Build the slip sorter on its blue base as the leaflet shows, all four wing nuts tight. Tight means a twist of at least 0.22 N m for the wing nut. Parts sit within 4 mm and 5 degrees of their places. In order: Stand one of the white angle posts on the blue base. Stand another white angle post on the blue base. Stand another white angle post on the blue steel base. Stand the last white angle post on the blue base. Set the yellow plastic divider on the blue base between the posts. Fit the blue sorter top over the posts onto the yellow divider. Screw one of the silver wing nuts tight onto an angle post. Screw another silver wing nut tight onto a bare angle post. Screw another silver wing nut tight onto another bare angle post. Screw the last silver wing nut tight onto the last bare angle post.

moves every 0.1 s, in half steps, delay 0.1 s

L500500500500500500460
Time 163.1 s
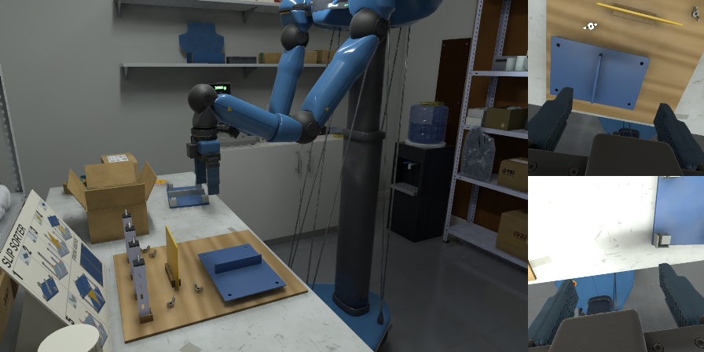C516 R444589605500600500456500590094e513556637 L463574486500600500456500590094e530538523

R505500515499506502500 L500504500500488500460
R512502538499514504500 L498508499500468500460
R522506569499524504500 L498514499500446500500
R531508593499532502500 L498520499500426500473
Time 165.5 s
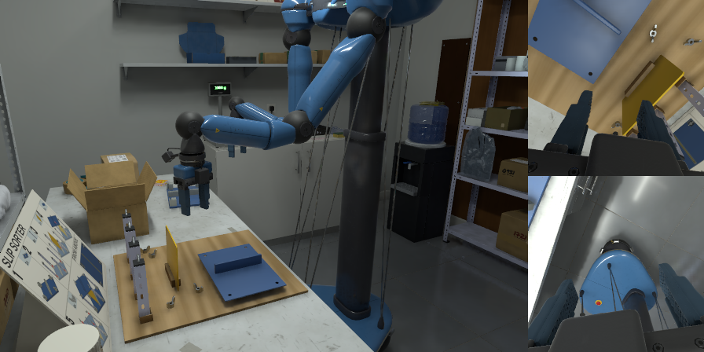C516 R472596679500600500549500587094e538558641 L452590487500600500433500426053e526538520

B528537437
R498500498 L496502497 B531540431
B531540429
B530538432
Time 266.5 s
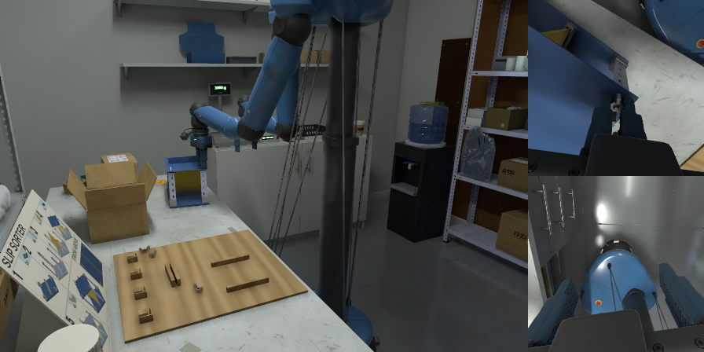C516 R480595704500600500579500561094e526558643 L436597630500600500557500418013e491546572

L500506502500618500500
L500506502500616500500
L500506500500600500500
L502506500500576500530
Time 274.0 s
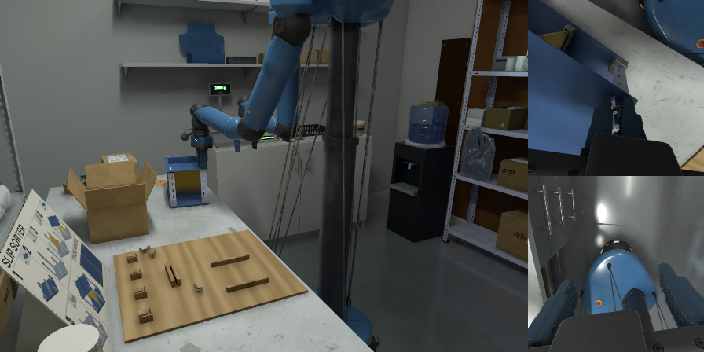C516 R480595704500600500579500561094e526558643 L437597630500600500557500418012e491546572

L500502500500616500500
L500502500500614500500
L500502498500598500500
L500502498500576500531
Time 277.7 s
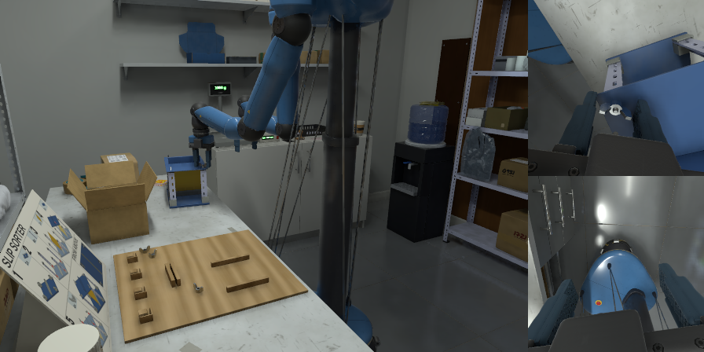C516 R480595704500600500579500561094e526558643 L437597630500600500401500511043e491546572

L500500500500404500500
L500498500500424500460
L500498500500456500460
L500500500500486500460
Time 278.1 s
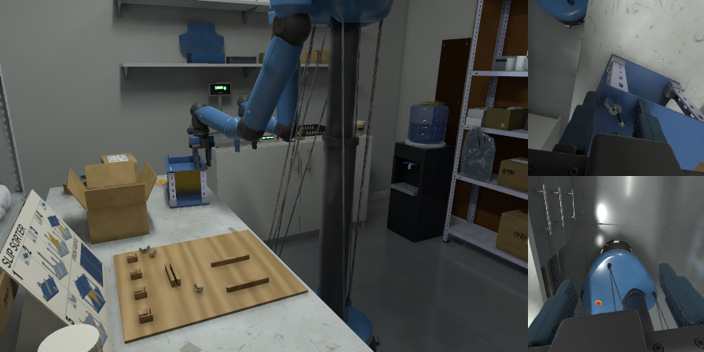C516 R480595704500600500579500561094e526558643 L437597630500600500415500448043e491546572

hold
hold
L500498500500500500472
hold
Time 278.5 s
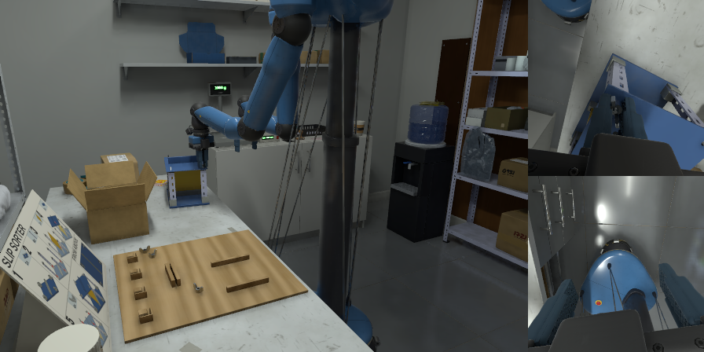C516 R480595704500600500579500561094e526558643 L437597630500600500416500446013e491546572

hold
hold
L500500498500530500500
L500500498500564500500
L500500500500592500500
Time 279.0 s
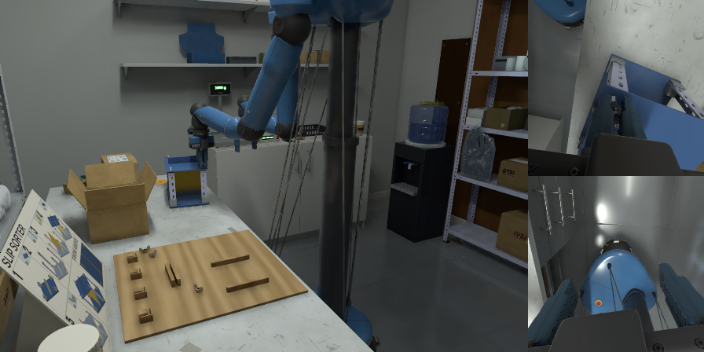C516 R480595704500600500579500561094e526558643 L437597630500600500408500460012e491546572

L500500500500608500500
L500500500500616500500
L500500500502618500500
L500500500502616500500
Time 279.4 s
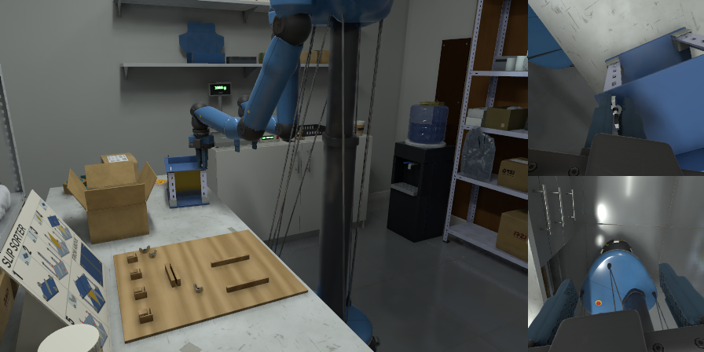C516 R480595704500600500579500561094e526558643 L437597630500600500408500540012e491546572

L500500500500616500500
L502500500500618500500
L502500500500618500500
L500500498500618500500
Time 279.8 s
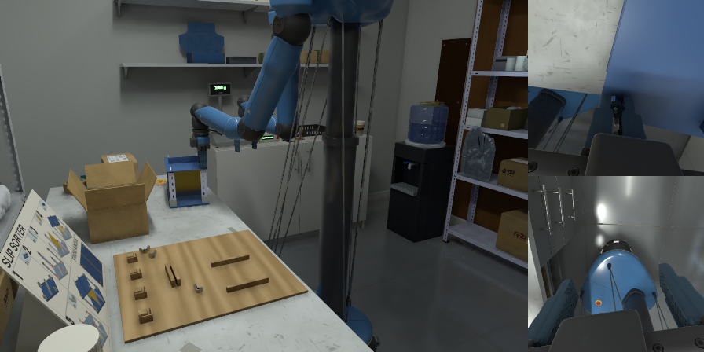C516 R480595704500600500579500561094e526558643 L437597630500600500474500596012e491546572

L500500498500618500500
L500500498500616500500
L500500500500616500500
L500502500500618500500
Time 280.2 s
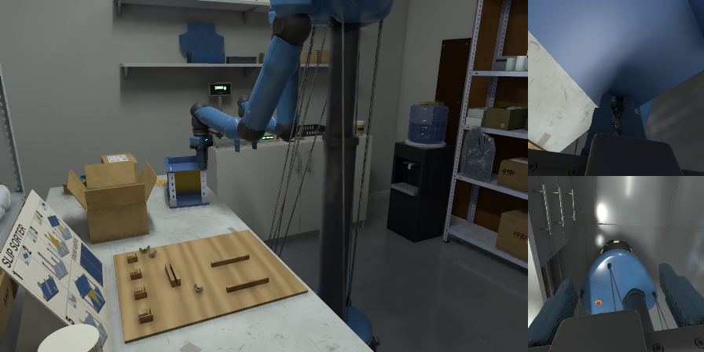C516 R480595704500600500579500561094e526558643 L437597630500600500558500581012e491546572

L502502500500618500500
L502502498500616500500
L500502498498618500500
L500502498498618500500
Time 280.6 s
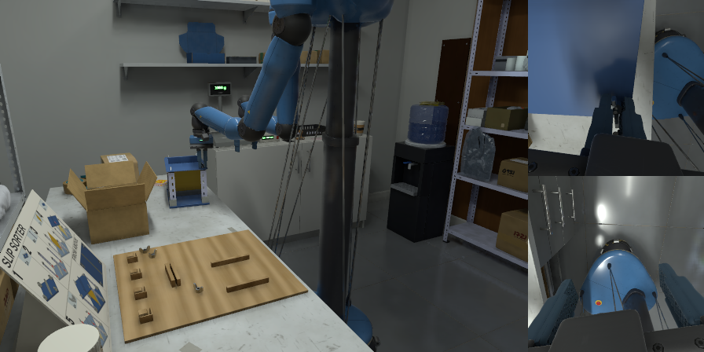C516 R480595704500600500579500561094e526558643 L437597630500600501600500505012e491546572

L500502498500618500500
L500502498500616500500
L500502498500616500500
L500502500500618500500
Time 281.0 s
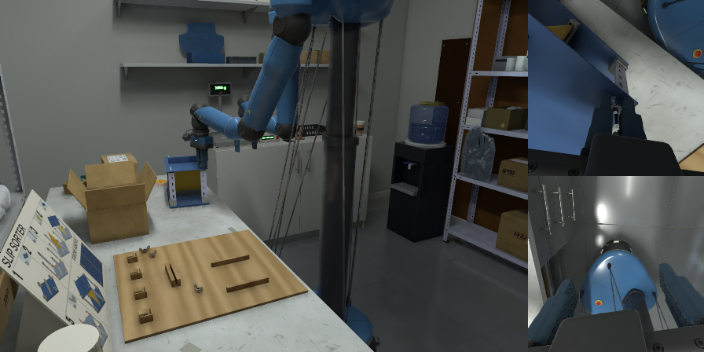C516 R480595704500600500579500561094e526558643 L437597630500600500566500425012e491546572

L500502500500618500500
L500502498500618502500
L500502498500614502500
L500502500500598500500
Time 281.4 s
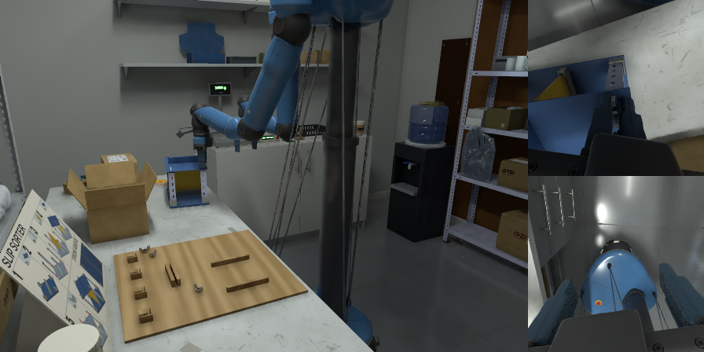C516 R480595704500600500579500561094e527558643 L437597630500600500483500402012e491546572

L500502500500576500531
L500502500500542500500
L500502500500514500500
hold
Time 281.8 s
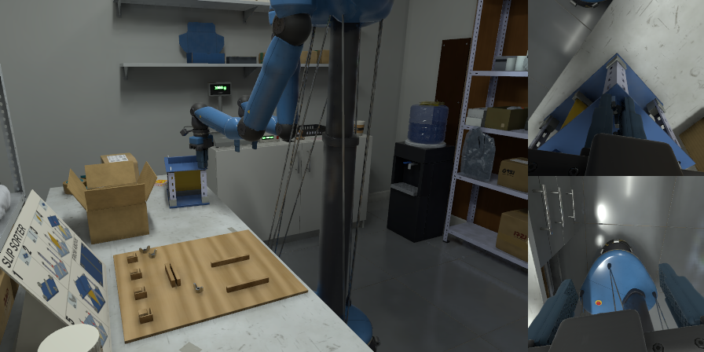C516 R480595704500600500579500561094e526558643 L437597630500600500440500420012e491546572

hold
hold
hold
hold
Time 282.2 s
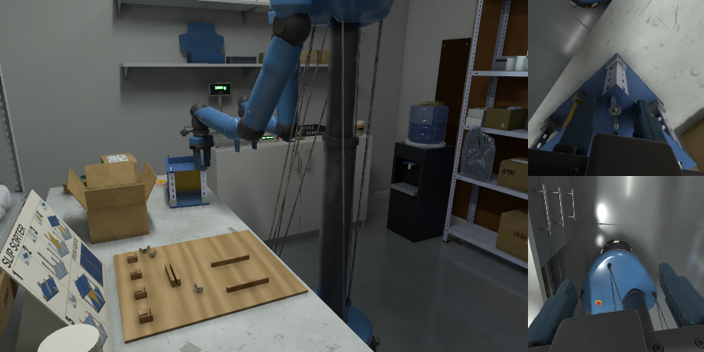C516 R480595704500600500579500561094e526558643 L437598630500600500440500420043e491546572

hold
L500500500500468500500
L500500500500434500500
L500498498500410500500
L500498498500394500500
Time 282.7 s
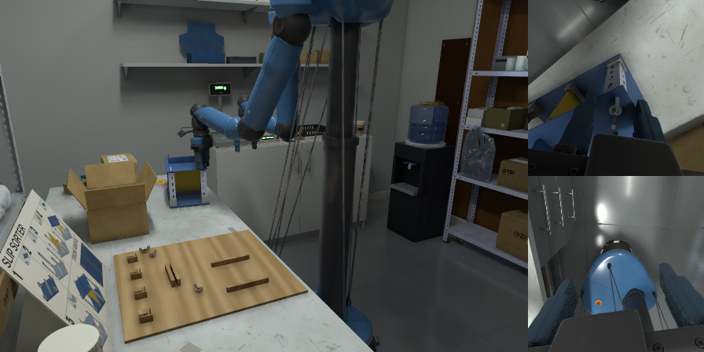C516 R480595704500600500579500561094e526558643 L437598630500600500470500405043e491546572

L500500500500384500500
L500500500500382500500
L502500500498384500500
L502498500498384500500
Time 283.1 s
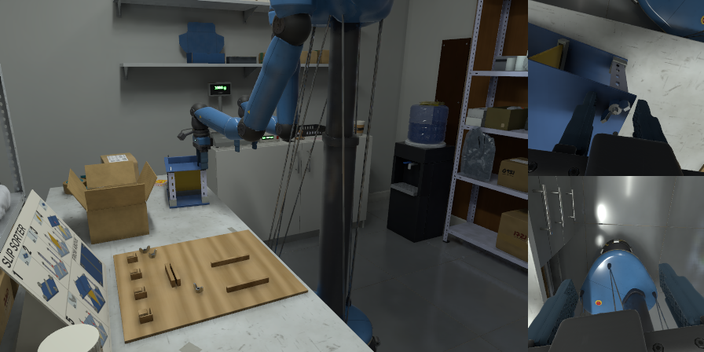C516 R480595704500600500579500561094e526558643 L437598630500600500554500416043e491546572

L500498500500382500500
L500498500500382500500
L500500500500384500500
L500500500500386500500
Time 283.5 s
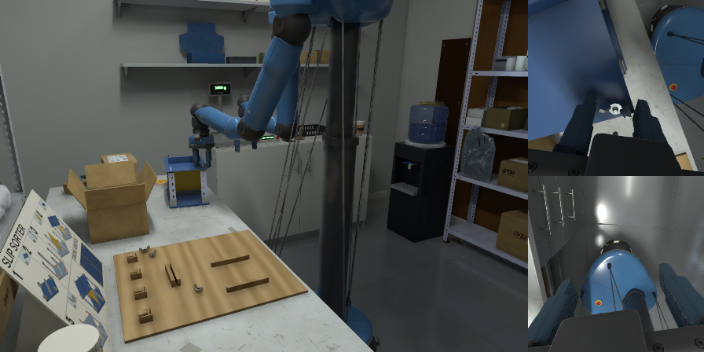C516 R480595704500600500579500561094e526558643 L437597630500600500599500490043e491546572

L500500500500402500500
L500498500500424500460
L500498500500458500460
L500500500500486500460
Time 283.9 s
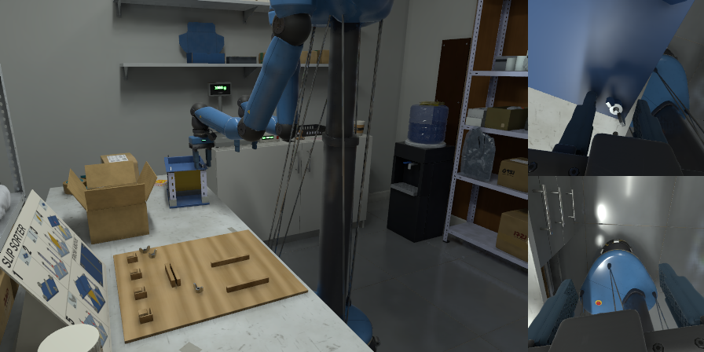C516 R480595704500600500579500561094e526558643 L437597630500600500585500553043e491546572

hold
L500500500500500500468
hold
hold
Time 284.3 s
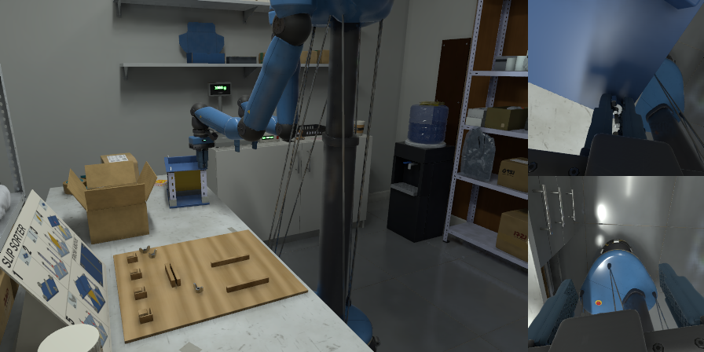C516 R480595704500600500579500561094e526558643 L437598630500600500583500555012e491546572

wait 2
L500498500500528500500
L500500500500560500500
L500500500500588500500
L500500500500604500500
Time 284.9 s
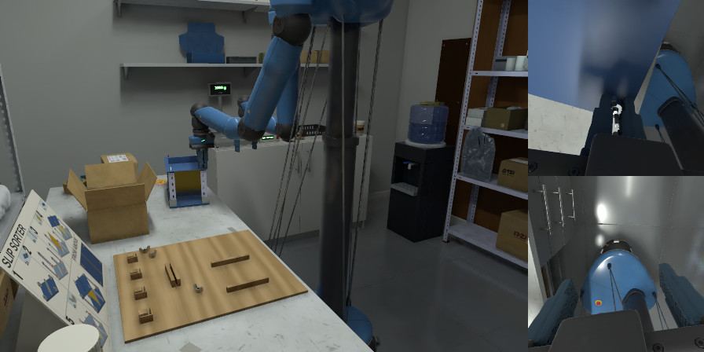C516 R480595704500600500579500561094e526558643 L437598630500600500593500536012e491546572

L500500500500594500500
L500500500500572500500
L500500500500542500500
hold
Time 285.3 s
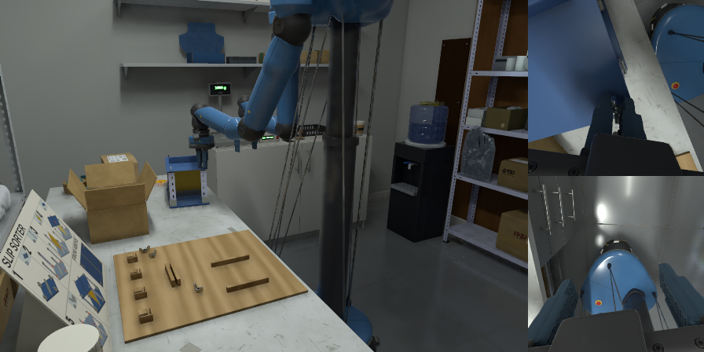C516 R480595704500600500579500561094e526558643 L437598630500600500596500470012e491546572

hold
L500500500500470498516
L500500500500442498531
L500500500500456500500
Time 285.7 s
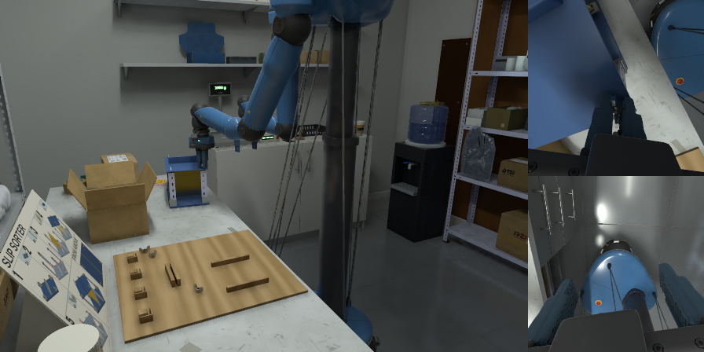C516 R480595704500600500579500561094e526558643 L437597630500600500596500474013e491546572

hold
L500500500
hold
L500500500
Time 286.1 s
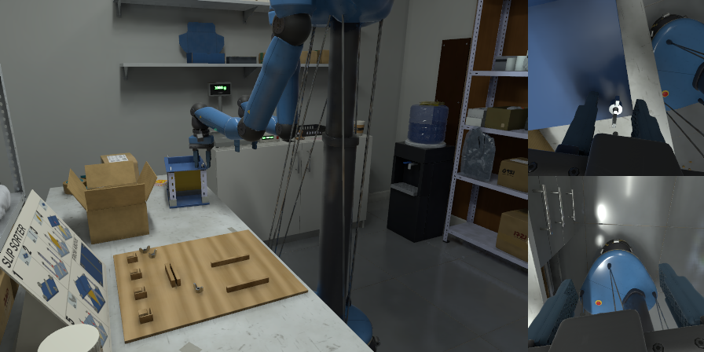C516 R480595704500600500579500561094e526558643 L437598630500600500600500493043e491546572

L500496500
L500472498500498500500
L501450492500494500490
L504450473500480500500
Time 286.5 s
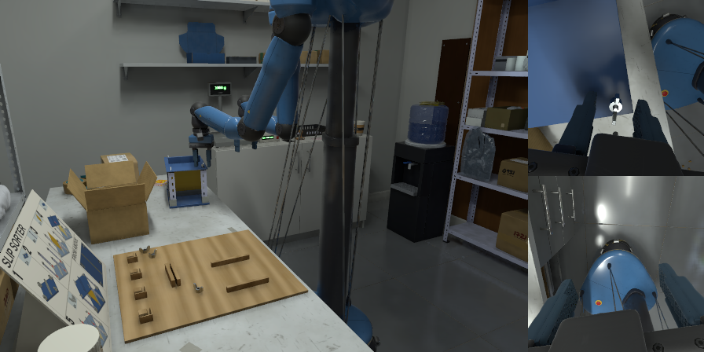C516 R480595704500600500579500561094e526558643 L437595630500600500600500493043e491546572

L507462451500466500500
L508488430500452500500
L509510420500444500500
L510518414500440498500
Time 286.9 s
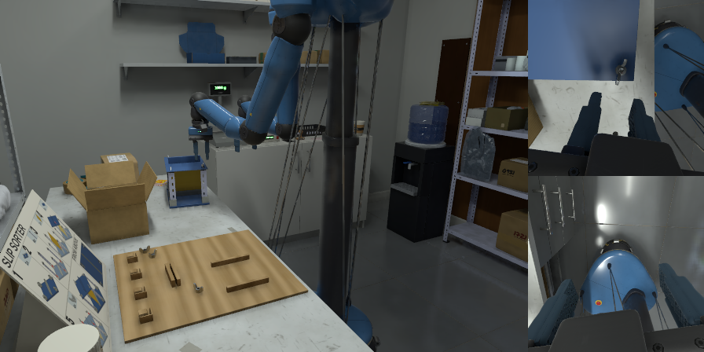C516 R480596704500600500579500561094e526558643 L438587620500600500598500517033e493549566

L512520412500436498500
L512520412498436500500
L512520412498438500500
L512520412500438500500
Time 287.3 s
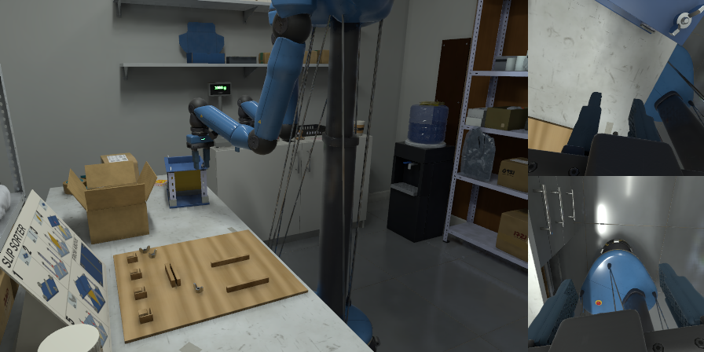C516 R480595704500600500579500561094e526558643 L440592601500600500579500561033e502555554

L512520412500438500500
L512520412498438500500
L512520412498436498500
L510520412500436498500
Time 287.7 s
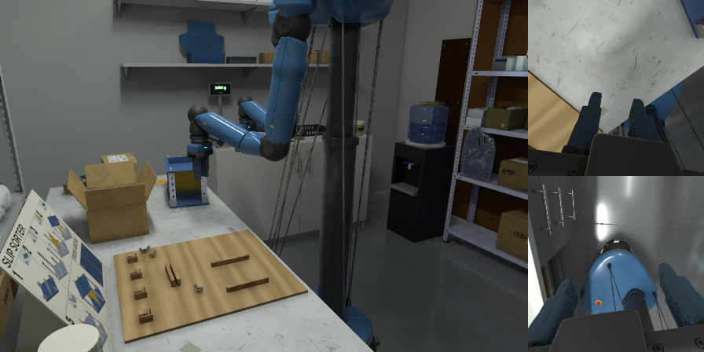C516 R480595704500600500579500561094e526558643 L443596581500600500542500591033e511558544

L510518412498438500500
L512518412498438500500
L512520412498438500500
L512520412498438500500
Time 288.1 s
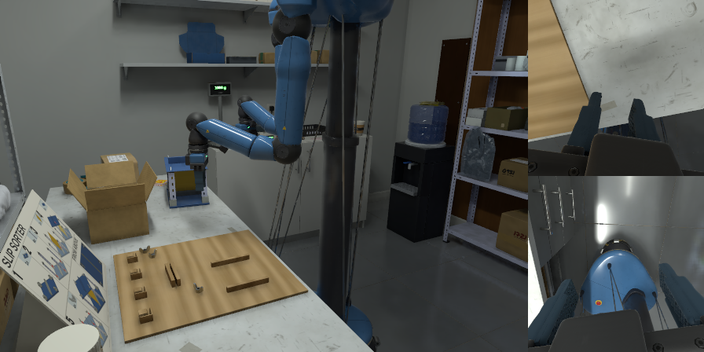C516 R480595704500600500579500561094e526558643 L446600561500600500494500600033e520558539

L510518412498438500500
L510518412498438500500
L510520412498436500500
L512520412498436500500
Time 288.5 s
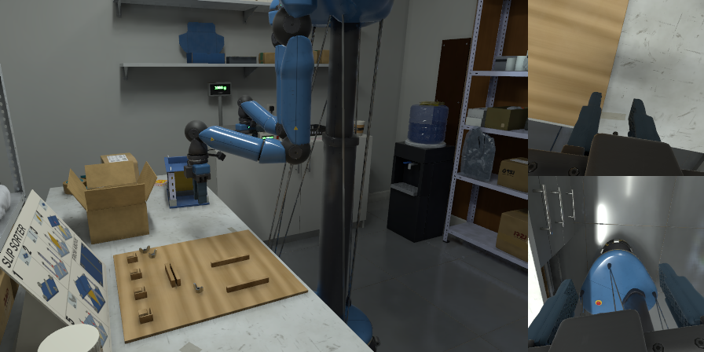C516 R480595704500600500579500561094e526558643 L448604542500600500448500586033e527558539

L512520412498438500500
L510520412498438500500
L510518412498438500500
L510518410498438500500
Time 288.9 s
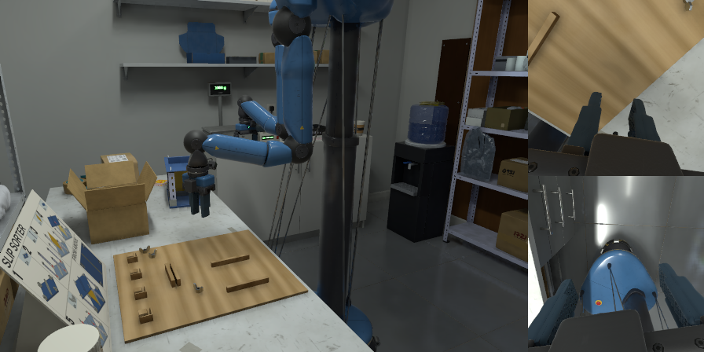C516 R480595704500600500579500561094e526558643 L451609522500600500414500551033e528558540

L510520410498438500500
L508520412498438500500
L510518412500438500500
L510518410498438500500
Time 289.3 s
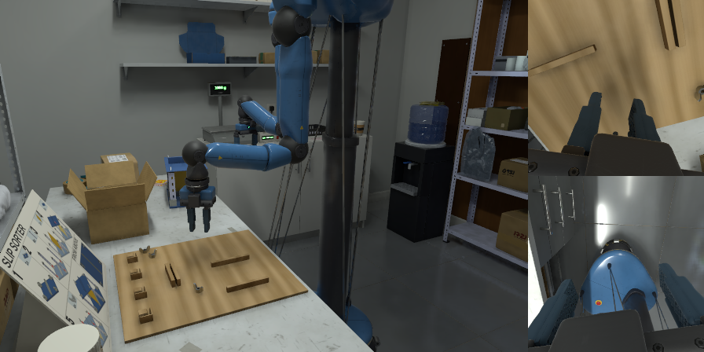C516 R480595704500600500579500561094e526558643 L453614503500600500400500505033e524558540

L510518410498438500500
L510518410498438500500
L508518410498438500500
L508518412500438498500
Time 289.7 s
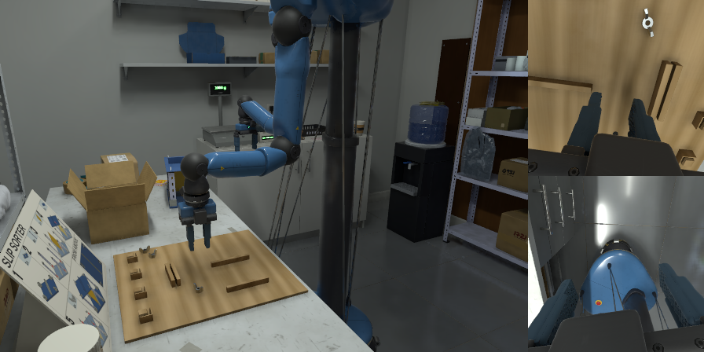C516 R480595704500600500579500561094e526558643 L456618483500600500409500458033e517558535

L508516414500440498500
L507514432498452500500
L504510453498468500500
L503502475498484500500
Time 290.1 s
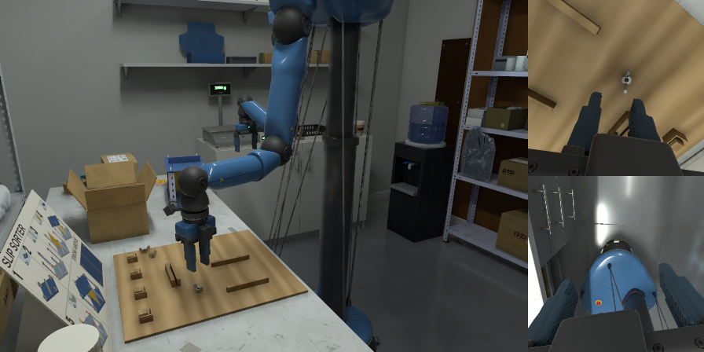C516 R480595704500600500579500561094e526558643 L458622465500600501436501423033e510557526

hold
hold
hold
hold
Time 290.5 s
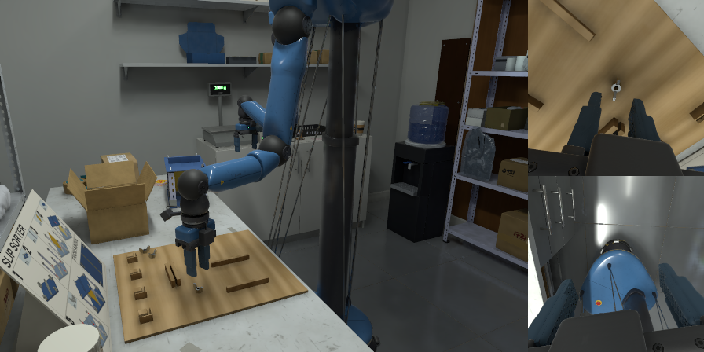C516 R480595704500600500579500561094e526558643 L459622462500600500442500419033e509556524

hold
L498522500
L498542500500502500500
L498552500
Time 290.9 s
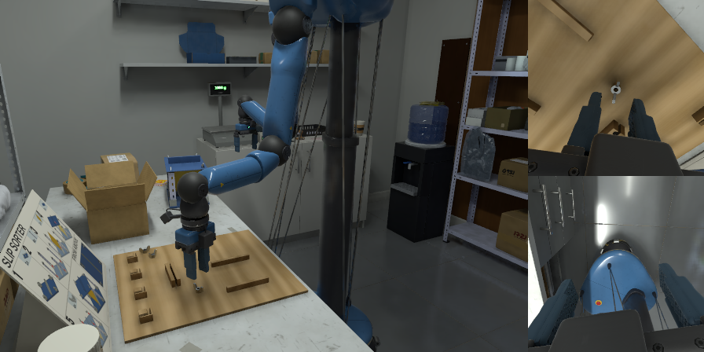C516 R480595704500600500579500561094e526558643 L458626462500600500442500419033e509556524

L498552500500502500500
L500544502
L500530500
L500514500
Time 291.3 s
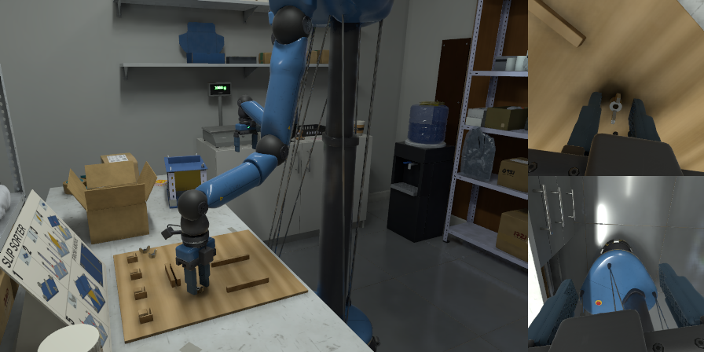C516 R480595704500600500579500561094e526558643 L458636463500600500440500420033e507556522

hold
hold
L500500500500500500467
hold
hold
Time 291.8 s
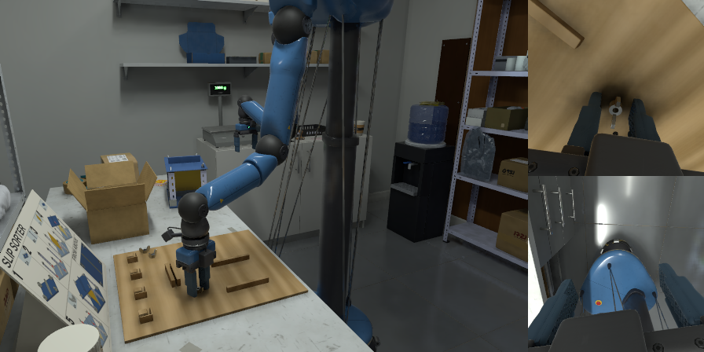C516 R480595704500600500579500561094e526558643 L458637463500600500440500420033e507556521

hold
hold
hold
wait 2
L500476500
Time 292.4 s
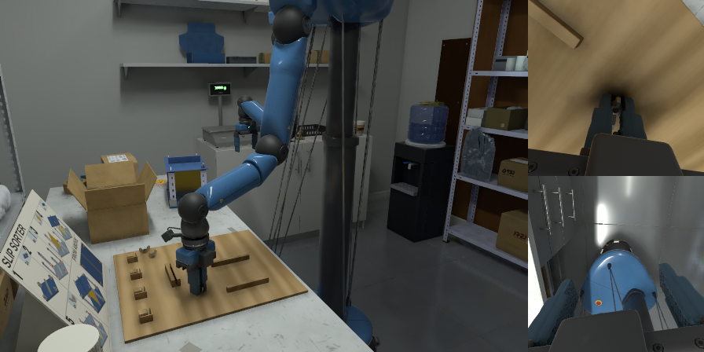C516 R480595704500600500579500561094e526558643 L458637462500600500440500420013e507555521

L500452502
L497438510500502500500
L492434527500506500500
L480442557500510500500
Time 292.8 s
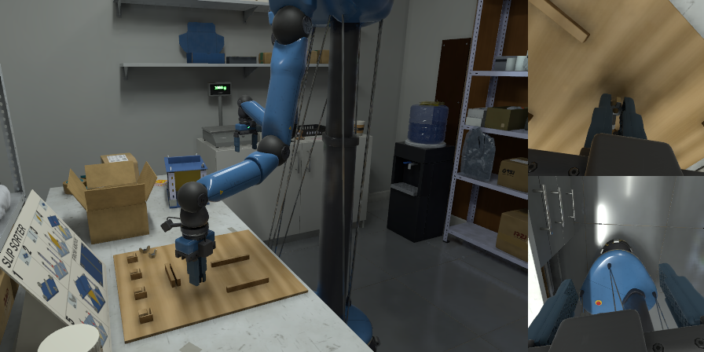C516 R480595704500600500579500561094e526558643 L458628463500600500440500420013e509556524

L471458585502516500500
L466468604502520500500
L463472612500522500500
L461474614500522500500
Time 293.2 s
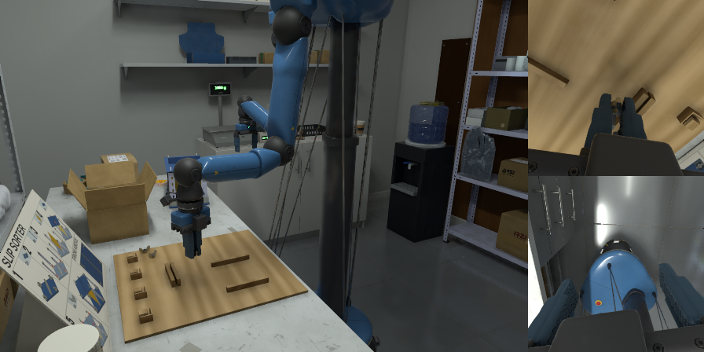C516 R480595704500600500579500561094e527558643 L452618480500600500432500427013e513558532

L461474614502522500500
L461474612502522500500
L463476614502522500500
L461474614502522500500
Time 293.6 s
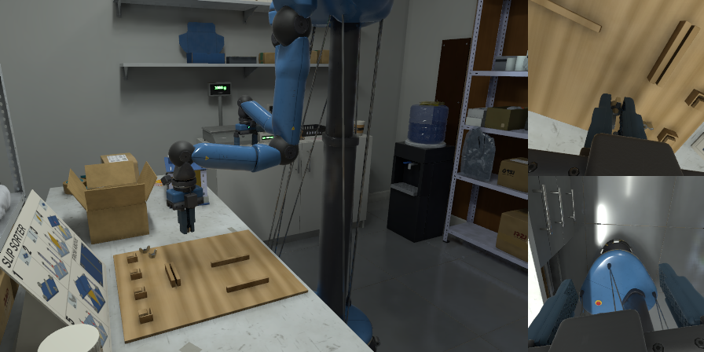C516 R480595704500600500579500561094e527558643 L443612505500600499420499440013e517558537

L461474614502522500500
L461474614502520500500
L461474614502520500500
L461472614502522500500
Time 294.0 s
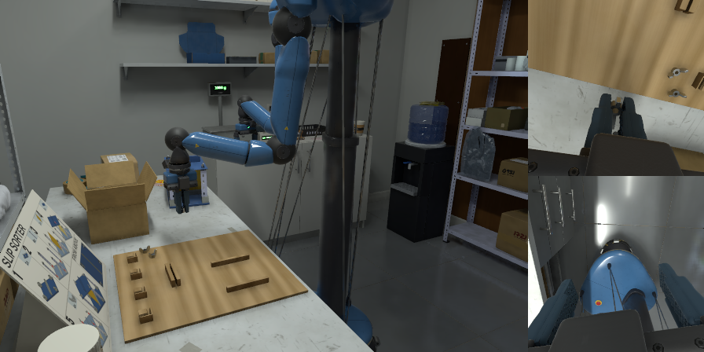C516 R480595704500600500579500561094e527558643 L435606530500600499412500453013e514558538

L461472614502522500500
L459474615502522502500
L461474614502522500500
L461472614502522500500
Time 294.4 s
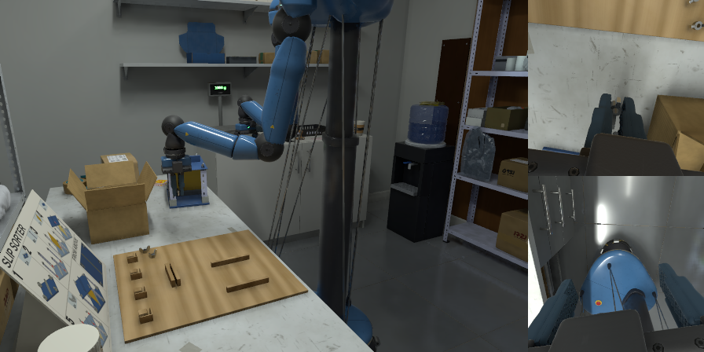C516 R480595704500600500579500561094e527558643 L427600555500600499405500468013e504557542

L459472615502522500500
L461474614502522500500
L461472614502522500500
L461474614502522502500
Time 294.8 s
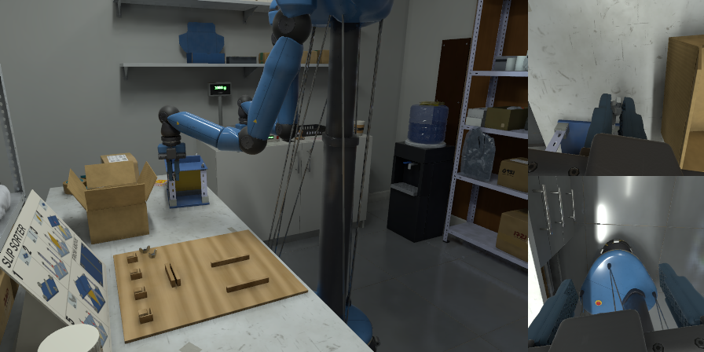C516 R480595704500600500579500561094e527558643 L418595580501600500401501485013e490552551

L461476614500522502500
L463482612500522500500
L464486608502520500500
L472492587502516502500
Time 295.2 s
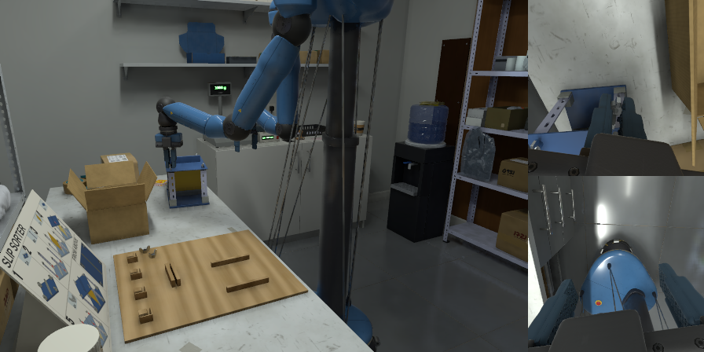C516 R480595704500600500579500561094e527558643 L409590605501600499400501501013e477542565

L480496559502512502500
L490498530
hold
L500500500
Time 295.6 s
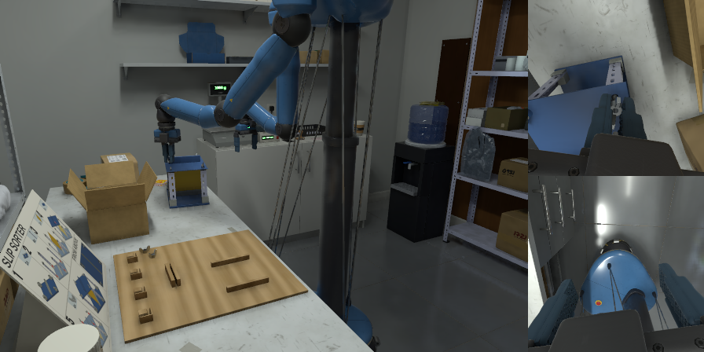C516 R480596704500600500579500561094e527558643 L405589619500600500401500510013e471534574

hold
hold
hold
hold
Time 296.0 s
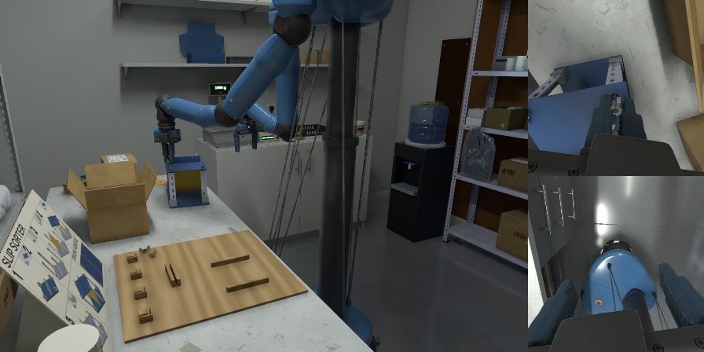C516 R480595704500600500579500561094e527558643 L405589619500600500401500510013e471534574

L501506506500494500500
L502514512500488500500
L501518510500490500500
L501518506500492500500
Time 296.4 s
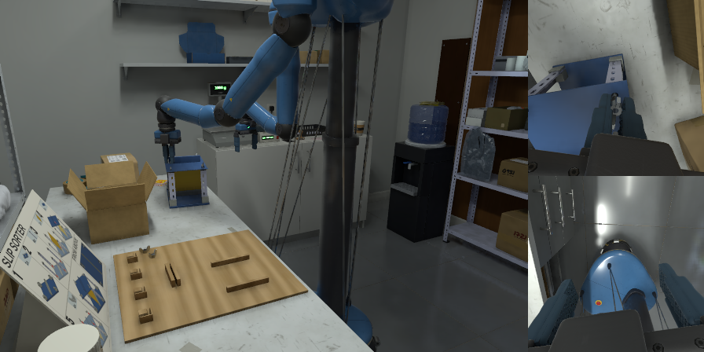C516 R480595704500600500579500561094e526558643 L405590620500600500400500506013e470534575

L499514504500488500500
L500508502500478500500
L500506500500462500500
L502506498500448500500
